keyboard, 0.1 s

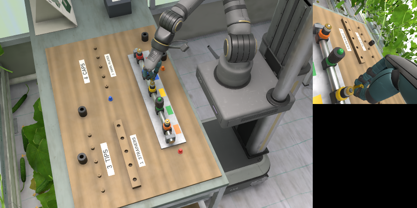R -14 1001 809, -1 100 0, -67 0 -74, 4, tips 12 27 104, 20 41 105, 5 45 105. Base. Camera 1135, 0 82 57, 100 0 0

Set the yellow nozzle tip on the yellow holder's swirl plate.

> a1 x4
